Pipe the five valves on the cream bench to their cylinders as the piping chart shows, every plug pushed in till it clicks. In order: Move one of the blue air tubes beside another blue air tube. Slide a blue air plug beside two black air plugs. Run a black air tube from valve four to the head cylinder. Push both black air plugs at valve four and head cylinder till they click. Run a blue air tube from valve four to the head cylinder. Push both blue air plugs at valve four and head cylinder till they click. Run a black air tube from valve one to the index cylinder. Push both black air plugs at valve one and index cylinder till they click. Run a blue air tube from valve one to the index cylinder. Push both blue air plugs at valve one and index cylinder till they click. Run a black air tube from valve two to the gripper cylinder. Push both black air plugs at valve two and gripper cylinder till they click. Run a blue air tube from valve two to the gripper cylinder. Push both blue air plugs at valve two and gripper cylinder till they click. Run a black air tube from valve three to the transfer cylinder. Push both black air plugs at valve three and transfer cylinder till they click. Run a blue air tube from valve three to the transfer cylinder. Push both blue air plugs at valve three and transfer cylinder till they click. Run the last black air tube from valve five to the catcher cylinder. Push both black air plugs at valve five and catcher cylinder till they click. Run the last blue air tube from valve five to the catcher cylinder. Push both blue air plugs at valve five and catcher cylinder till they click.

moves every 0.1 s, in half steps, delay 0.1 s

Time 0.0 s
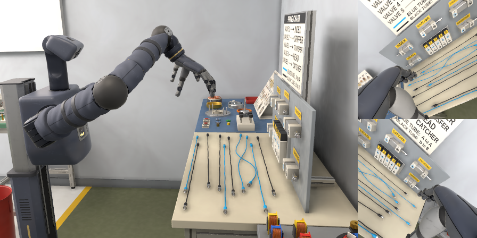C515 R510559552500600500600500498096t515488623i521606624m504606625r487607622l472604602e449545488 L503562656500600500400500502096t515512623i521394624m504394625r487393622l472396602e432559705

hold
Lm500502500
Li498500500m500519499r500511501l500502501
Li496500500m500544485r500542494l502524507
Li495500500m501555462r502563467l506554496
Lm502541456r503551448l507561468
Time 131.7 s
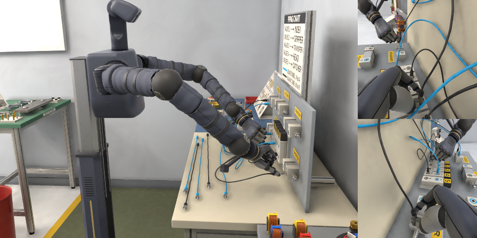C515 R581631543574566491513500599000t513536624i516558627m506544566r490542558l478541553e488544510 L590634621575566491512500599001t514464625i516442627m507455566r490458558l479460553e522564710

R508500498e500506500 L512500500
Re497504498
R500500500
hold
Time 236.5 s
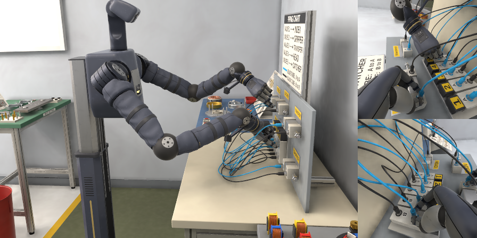C515 R590622588572568488517500599000t513537624i517557626m507545563r490543556l478541551e484603538 L594588624574567495507500600000t513463624i517443626m507455563r490457556l478458551e515588702

hold
hold
R502504497499486494500t502521492i503479491 L503504502500512496500t503479492i503521491
R495504497499474490500t501507498i501493498 L498506503500524493500t501493498i501507498
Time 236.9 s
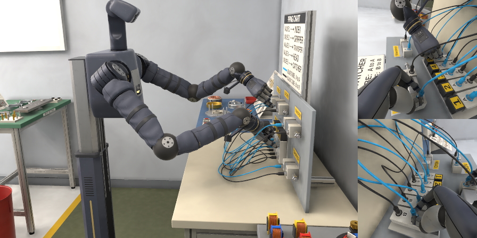C515 R590622589572568488517500599000t513537624i516557626m507545563r490543556l478541551e484603538 L594588624574567495506500600000t513463624i517443626m507455563r490457556l478458551e515588702

R494504499500480493500t500499500i497501500 L496504502498520496500t500501500i501499500
Rt500497500i491503500 Lt500502500i501498500
Rt501497500i497503499 Lt500503500i500497500
Rt501496500i499504499 Lt500503500i500497500
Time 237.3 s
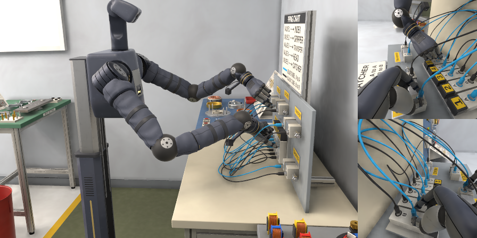C515 R590622588577564496505500600002t512535624i517559627m507545563r490543556l478541551e483603535 L594588624575564486518501598002t512465624i517441626m507455563r490457556l478458551e514588705

R500502500t501495500i498505499m500498503r500498503l500499501 Lt502504500i499496500m500501505r500500503l501502504
Rt502496500i499503500m500499504r500499503l501498506 Li499498499m500501504r500501504l500501503
Rt501499500i499500500m500499507r500498507 Lt502501500m500501508r500502507l501502506
Rt501501500m500500504l500499503 Ll500501503
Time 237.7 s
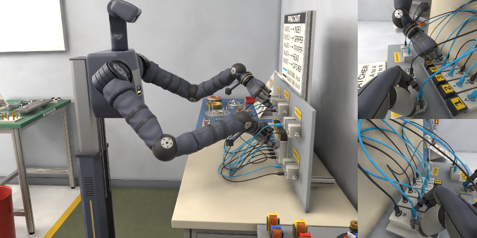C515 R590622588577564496505500600009t514530624i515564625m507544565r490542559l478540553e483603535 L594588624575564486518501598008t514469624i516437626m507456566r490458559l478460553e514588705

Rm500498505r500500504l500500502 Lm499499504r500500503l500500503
Rm499499504r500500502l500500502 Lm499500502r500500502l500500502
Rr500500502 Lm500500502r500500502
R499500502 Lm500500502
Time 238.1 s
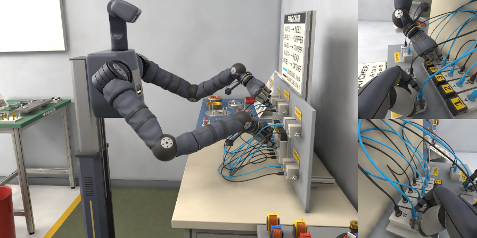C515 R590622588577564496505500600006t515531624i515563626m507542571r490541564l478539558e483603535 L594588624575564486518501598008t515469624i516437625m506456572r490459564l478460557e514588705

Rt501504500i501494500m500501502l501500501 L500500500501500498500t500495500i500504500m500500502r500501502l501500501
R500500500 Ll501500501
Rt500504500i500494500 L500502500503502499500t500495500i500504500
Rt500499500i500496500 Lt501500500i500504500
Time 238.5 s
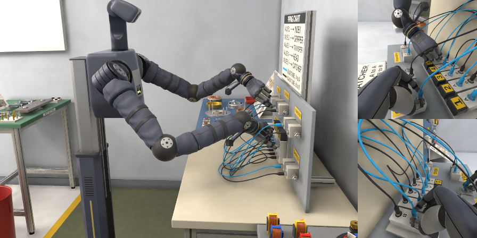C515 R590623589577564496505500600002t515533624i516559626m506543574r490541566l479539559e483603535 L594588624576564486518500598003t515466625i516440625m506457574r490460566l479461559e514588705

Rt501509497i502489496m500500499r500500499l500500499 L501500498500500500500t501499500i500501500
Rt502520493i504480491m500500497r500500497l500500498 Lt501488496i501510496m500500499r500500498l500500499
R503500499t503528488i505474486l500500497 L504500500t502477491i503519491m500500497r500500497l500500497
R506500499m500500497r500500497 L507500500t503471487i505525488
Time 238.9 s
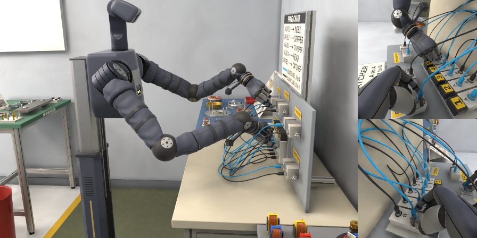C515 R590622588577564496505500600000t515535624i518556625m506543572r490541564l479539558e483603535 L594588624576564486519500598000t515465624i516442625m506457574r490460565l479461559e514588705

R508500498t503527488i503474487m500500497r500500497l501501498 L510500499m500500497r500500497l501500497
R513500498t503526489m500500497l501501498 L513500498m500500497r500500497
R517500496m500500497r500500497l501501498 L518500497m500500497r500500497l501499498
R521500496 L523500497m500500497r500500497l500500498
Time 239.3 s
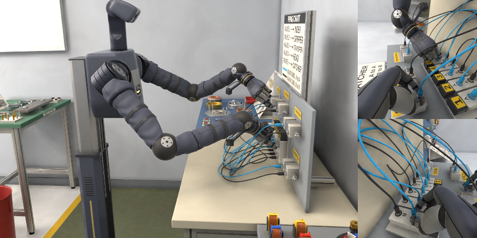C515 R590622588576564496505500600000t516536624i517556625m506544569r490541561l479540555e484602535 L594588624575564486519500598000t516463624i516442625m506456570r490460562l479461555e515587704

R524500496m500500497r500501497l500500498 L526502500
R528502493 L529504499t500474488m500500497r500499497l500500498
R529502492t501526489m500500497r499501498l500500498 L533504499
R530504493 L535504500t500474488m500500497l500499498
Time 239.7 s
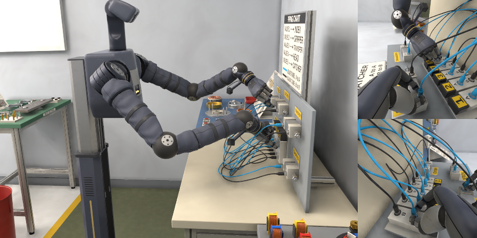C515 R591622588576565497504500600000t517536624i517556625m506544566r491541558l479540553e485601536 L596588624575564486519500598000t518463624i516442625m506456567r491460558l479460553e516587703

R526502492 L529504499m500500497r499499498
Rt501526489m500501498r500501499l500501499
R520504494 L522504499
R509504496 L510506499m500499499r500498499l500499499
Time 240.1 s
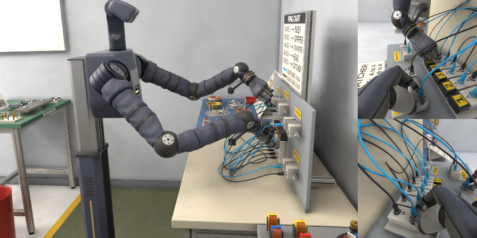C515 R592622588576565497504500600000t518536624i517556625m506544563r490542557l479541551e486601537 L596587624575564485519500598000t520463624i516442625m506456563r490459556l479459551e516586702

R499504497 L500506500
R494504499 L494504499
R493502500 L494504499
R496500500502500501500 L494502499
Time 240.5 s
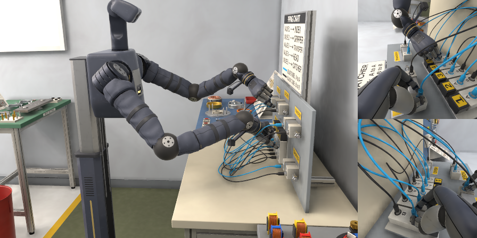C515 R591622588577564496505500600000t516536624i517557625m506545563r490542556l478541551e484602536 L596588624576564486519500598000t517463624i516442625m507455563r490457556l478458550e515587704

R496500500
hold
Lt503474488
R497500501t502513495i502485494 Lt501486495i502513495
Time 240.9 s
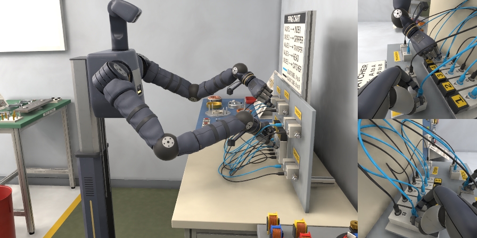C515 R591622588576564497505499600000t516536624i517557625m506545563r490542556l478541551e484602535 L596588624576564486519500598000t517463624i516442625m507455563r490457556l478458550e515587704

Rt501500500i500499500 L497502498t500501500i500501500
R494492499t500498500i500501500 L494494499t500502500i500499500
R487478499t500498500i500503500 L486482501t500502500i500497500
R481458493t500497500i500503500 L477466507t501502500i500496500
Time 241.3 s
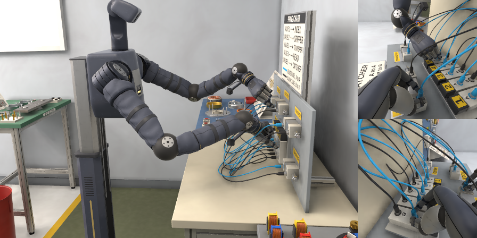C515 R590622588576565497505499600003t516534624i516559626m506545563r490542556l478541551e484602535 L595588624575564486519500598003t517466624i516440625m507455563r490457556l478458550e515587704

R477442484500502500500t500492500i500508500m500500502r500499502l500499501 L467454515500498500500t500508500i500492500m500500502r500501502l500501501
R471428478t500489501i499512500m500497504r500499504l501497503 L456454527t499512500i499490500m500503504r500503503l500501503
R461420479500502500500m500499507l500498505 L444460541500498500500t498511500i499492500m500500505r500502506l501502506
R446420485500504500500t500494500m500500506r500499507l500499503 L434470554500496500500m500500506r500501504l501501504
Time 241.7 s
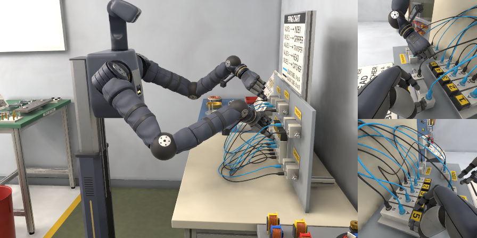C515 R585608585576564496506499600015t515525624i516568626m506543566r490541559l479539553e482599530 L587579628576564487518500598015t516474624i515431625m507457566r490459558l478459552e515585709

R430428495m500500506r500499505l500500502 L428478559500496500500i500498500m500500506
R417442494500504500500m500500505r500499505l501500502 L426486563502496501500m500500506r500500502l500500502
R409456484m500500502r500500502 L426490563501496503500m500500502
R405468475500504500500m500501502l500500502e443498456 L428494559m500500502r500500502
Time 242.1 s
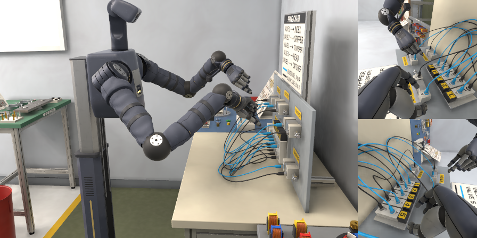C515 R569594583577564494509499600021t515521624i515572626m506543573r490540565l479539557e477597521 L572574641576564489515499599022t515479624i515428625m507457573r490460562l478460556e508586722

R406478470l500500502 L432498557500498500500r500500502l500500502
R415484471499502502500 L438500551500496500500r500500502
R429486475499502502500 L448500543r500500502
R444490480l500500501 L460498534l501500501
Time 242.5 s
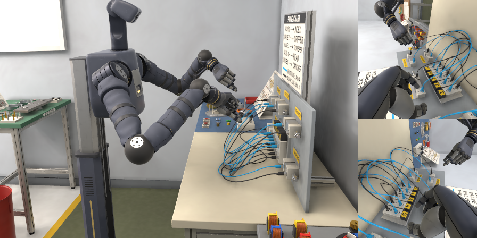C515 R550589577576564492511500599021t515521624i515572626m506544574r490540566l479539559e464595511 L558573653577564491512500599022t515479624i515428625m507457574r490460565l478461559e497585736

R458494484 L472498527r500500501e470496526
R473496490 L482500517
R489498495 L490502508
hold
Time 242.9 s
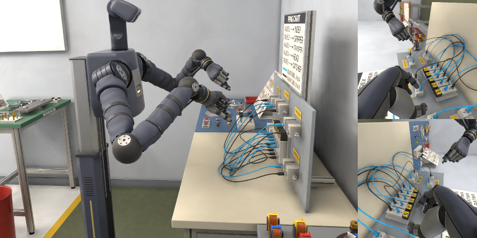C515 R542588574576564492511500599021t515521624i515572626m506544574r490540566l478539560e455592506 L552573658576564491512500599022t515479624i515428625m507457574r490460566l479461559e490584742

hold
hold
hold
hold
R500498500500502500500
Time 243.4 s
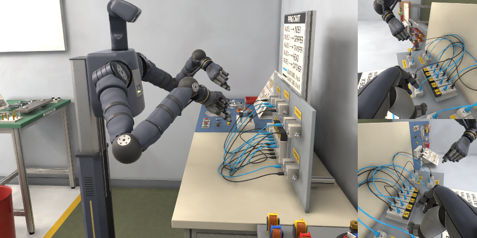C515 R542588574576564492511500599021t515521624i515572626m506544574r490540566l478539560e455592505 L552573658576564491512500599022t515479624i515428625m507457574r490460566l479461559e489584743

hold
hold
hold
hold
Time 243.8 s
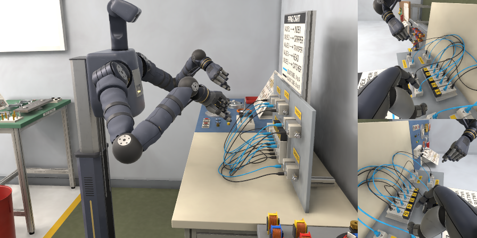C515 R542588574576564491512500599021t515521624i515572626m506544574r490540566l478539560e455592505 L552573658576564491512500599022t515479624i515428625m507457574r490460566l479461559e489584743

hold
hold
hold
hold
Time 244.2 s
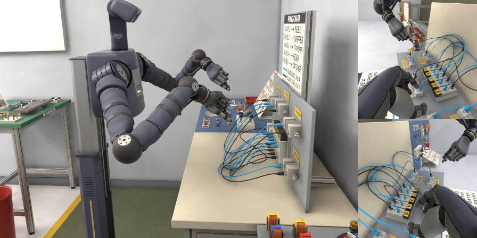C515 R542588574576564491512500599021t515521624i515572626m506544574r490540566l478539560e455592505 L552573658576564491512500599022t515479624i515428625m507457574r490460566l479461559e489584743

hold
hold
hold
hold
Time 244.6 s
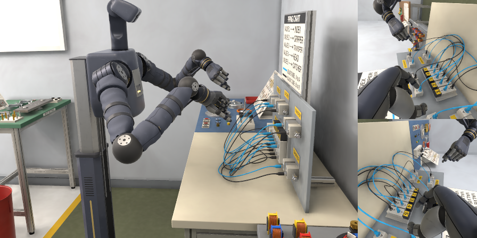C515 R542588574576564491512500599021t515521624i515572626m506544574r490540566l478539560e455592505 L552573658576564491512500599022t515479624i515428625m507457574r490460566l479461559e489584743

done
